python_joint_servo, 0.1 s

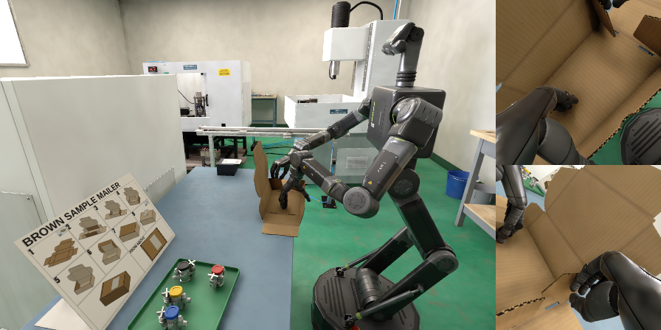R joints 34 47 -61 101 41 -25 16, 474 -126 863, 24 25 -94, 73 59 34, 2, tips 15 41 122, 21 57 124, 4 60 125, -12 56 122, -28 58 109. L joints 27 18 -45 102 28 -95 36, 374 66 840, -42 3 -91, -88 22 41, 96, tips 16 9 123, 21 -106 124, 4 -104 124, -13 -107 122, -28 -104 102. Torso joints 377. Base. Camera 385 1133 1409, 18 -92 -34, -98 -19 -2
right.servo_j([0.595, 0.826, -1.071, 1.761, 0.713, -0.433, 0.286])
right.gripper.move(0.002)
right.move_thumb(0.015, 0.041, 0.122)
right.move_index(0.021, 0.057, 0.124)
right.move_middle(0.004, 0.060, 0.125)
right.move_ring(-0.012, 0.056, 0.122)
right.move_little(-0.028, 0.058, 0.109)
left.servo_j([0.475, 0.317, -0.779, 1.778, 0.494, -1.664, 0.629])
left.gripper.move(0.096)
left.move_thumb(0.016, 0.009, 0.123)
left.move_index(0.021, -0.106, 0.124)
left.move_middle(0.004, -0.104, 0.124)
left.move_ring(-0.013, -0.107, 0.122)
left.move_little(-0.028, -0.104, 0.102)
torso.move(0.377)
base.move(0.000, 0.000, 0.000)

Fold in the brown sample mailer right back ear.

right.servo_j([0.422, 0.669, -0.883, 1.780, 0.364, -0.560, 0.470])
right.gripper.move(0.000)
right.move_thumb(0.016, 0.052, 0.118)
right.move_index(0.021, 0.051, 0.122)
right.move_middle(0.004, 0.056, 0.124)
right.move_ring(-0.012, 0.055, 0.122)
right.move_little(-0.027, 0.057, 0.109)
left.servo_j([0.474, 0.309, -0.778, 1.727, 0.522, -1.657, 0.608])
left.move_thumb(0.015, 0.007, 0.124)
left.move_middle(0.006, -0.131, 0.117)
